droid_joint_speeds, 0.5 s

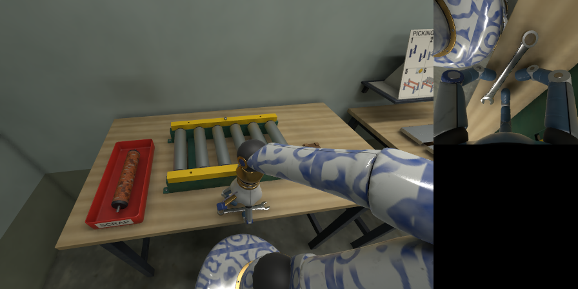R joints -58 -26 -42 144 -20 58 31, 272 19 8, -1 0 -100, 100 -1 -1, 36, tips 0 -26 132, 22 13 132, -23 13 132. Torso joints 347. Base. Camera 21 139 555, 71 -10 -70, -14 -99 0

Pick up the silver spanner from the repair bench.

[-0.01, 0.05, -0.04, 0.04, 0.00, -0.09, -0.02, 0.75, 0.000, 0.000, 0.000, 0.000, 0.000, 0.000, 0.000, 0.000, 0.000, 0.000, 0.000, 0.000, 0.000]
